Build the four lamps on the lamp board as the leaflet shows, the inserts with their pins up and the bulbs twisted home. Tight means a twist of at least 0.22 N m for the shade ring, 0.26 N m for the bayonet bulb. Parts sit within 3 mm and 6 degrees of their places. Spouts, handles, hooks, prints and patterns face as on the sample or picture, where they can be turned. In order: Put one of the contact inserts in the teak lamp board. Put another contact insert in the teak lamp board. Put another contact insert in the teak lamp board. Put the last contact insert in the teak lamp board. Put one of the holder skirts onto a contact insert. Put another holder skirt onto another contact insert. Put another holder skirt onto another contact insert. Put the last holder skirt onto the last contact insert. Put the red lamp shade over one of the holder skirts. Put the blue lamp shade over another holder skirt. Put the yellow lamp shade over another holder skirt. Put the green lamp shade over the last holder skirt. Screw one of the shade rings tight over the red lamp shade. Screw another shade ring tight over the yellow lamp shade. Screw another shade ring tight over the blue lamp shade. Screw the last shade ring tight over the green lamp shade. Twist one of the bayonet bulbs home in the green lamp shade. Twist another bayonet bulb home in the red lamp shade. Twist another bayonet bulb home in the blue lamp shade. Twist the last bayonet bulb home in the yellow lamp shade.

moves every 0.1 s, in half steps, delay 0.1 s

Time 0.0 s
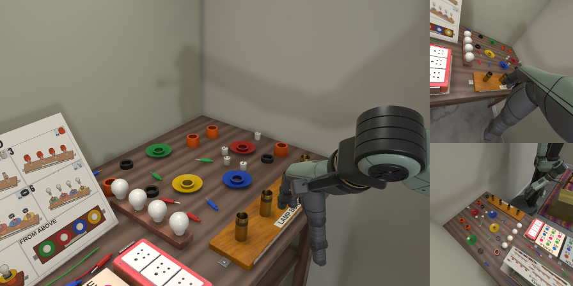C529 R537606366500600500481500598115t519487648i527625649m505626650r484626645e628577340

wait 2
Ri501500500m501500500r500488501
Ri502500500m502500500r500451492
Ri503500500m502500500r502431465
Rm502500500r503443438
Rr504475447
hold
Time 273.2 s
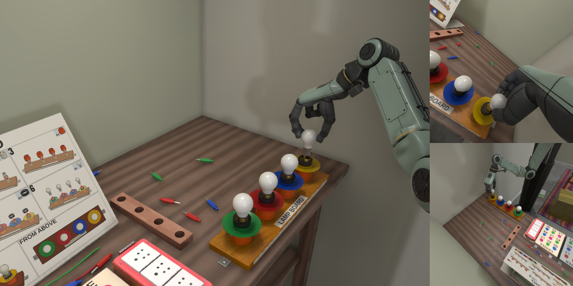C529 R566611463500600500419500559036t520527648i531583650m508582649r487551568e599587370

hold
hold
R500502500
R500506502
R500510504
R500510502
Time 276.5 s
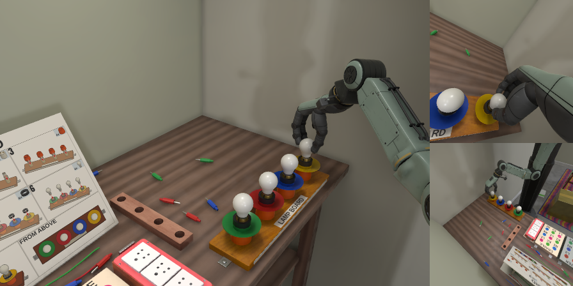C529 R566618464499600500473500596035t520528648i532582650m508581649r487552567e598589357

R502500500500564498500
R502500500500564498500
R502500500500564500500
R502500500500568500500
R502500500498572500500
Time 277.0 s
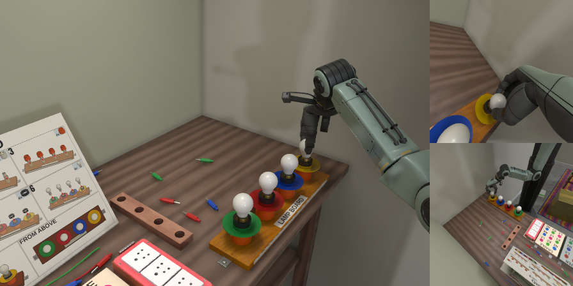C529 R566618464500600501534500594035t520528648i532582650m508581649r487552567e594588360

R502500500498572500500
R502500498498570500500
R504500498498564500500
R504500498498554500500t508528492i497488497
R502500496498536500500t511528492
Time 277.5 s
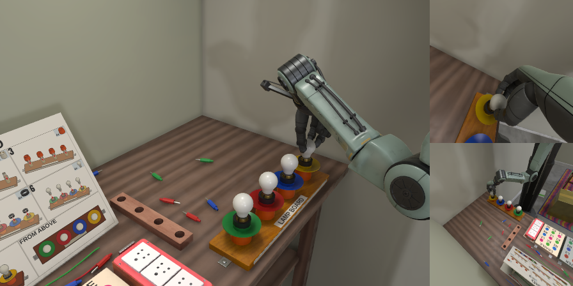C529 R566618463500600501583500555032t513528648i532580649m508580649r487552567e585585372

R502500500498516500500t513528493m500491497
hold
R502502500
Rt514526494
Rt507513498i498494499m500496499
R502500502t500499500i500499500m500499500
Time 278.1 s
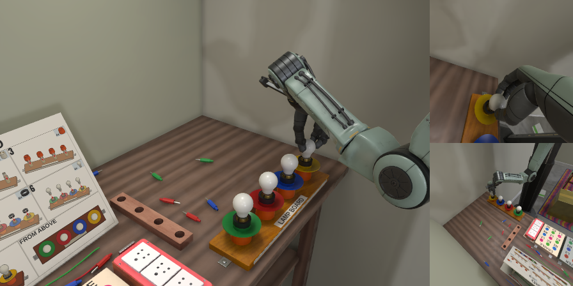C529 R566618463501600501589499546031t513529648i532580650m508579649r487552567e584584374

Ri500501500m500501500
R500500500
R500500500t501500500i500502500m500502500
Ri500502500m500502500
R500486500500494500500t502496500i500506500m500505500r500499501
R500464500500482500500t505492500i499508500m500509500r500498506
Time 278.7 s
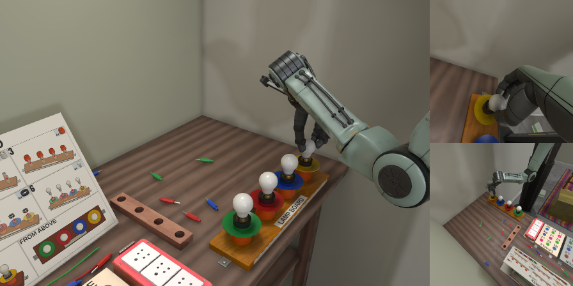C529 R567618463500600500589500546037t512526648i533583650m508582649r487552567e584584374

R500446500500474500500t505491500i499510500m500512501r500497508
R500436500500472500500t504491501i499510500m500512501r500498508
R500434500500472500500t503492500i499510500m500511500r500499506
R500436500500472500500t502495500r500500504
R500444500500474500500m500503500
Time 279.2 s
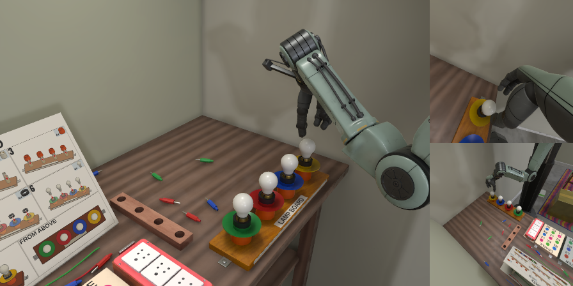C529 R567601463500600500575500566067t519513648i531599650m508599650r487548578e585584374

R500456500500480500500r500500501
R500474500500488500500
R500490500
hold
hold
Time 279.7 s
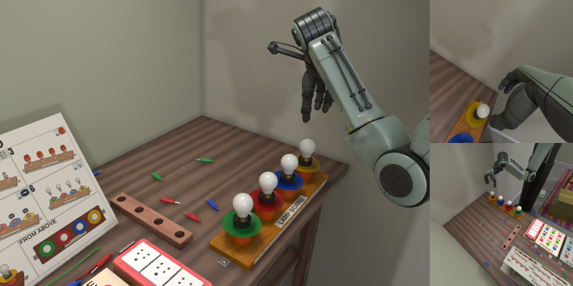C529 R567593463500600500565500576070t519512648i531601650m508601650r487548579e585584375

hold
hold
hold
hold
hold
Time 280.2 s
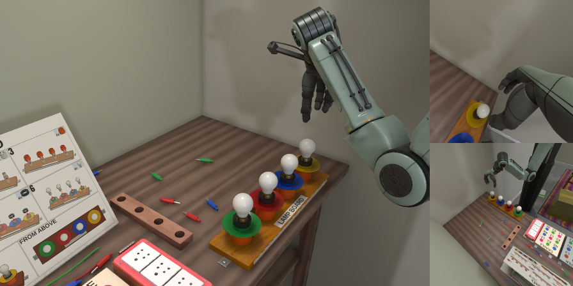C529 R567593463500600500566500576070t519512648i531601650m508601650r487548579e585584375

hold
hold
hold
hold
hold
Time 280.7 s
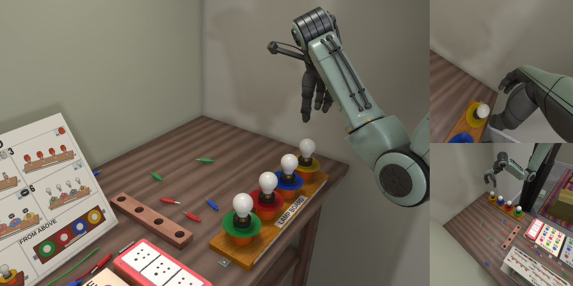C529 R567593463500600500566500576070t519512648i531601650m508601650r487548579e585584375

done
